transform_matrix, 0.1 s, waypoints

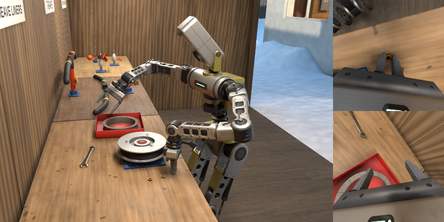R 541 -330 170, 71 5 -71, 58 -61 54, 90. L 406 249 13, 0 0 -100, 66 75 0, 16. Base. Camera 1026 1362 753, -44 -84 -33, -89 46 0
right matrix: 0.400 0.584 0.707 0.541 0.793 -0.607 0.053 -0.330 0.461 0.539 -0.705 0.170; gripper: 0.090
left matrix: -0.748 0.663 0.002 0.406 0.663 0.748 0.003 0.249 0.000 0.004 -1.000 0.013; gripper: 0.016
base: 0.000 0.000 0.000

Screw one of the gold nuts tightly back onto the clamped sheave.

right matrix: 0.400 0.583 0.707 0.541 0.792 -0.608 0.053 -0.330 0.461 0.539 -0.705 0.170
left matrix: -0.745 0.667 -0.007 0.406 0.667 0.745 0.002 0.249 0.007 -0.003 -1.000 0.041; gripper: 0.008
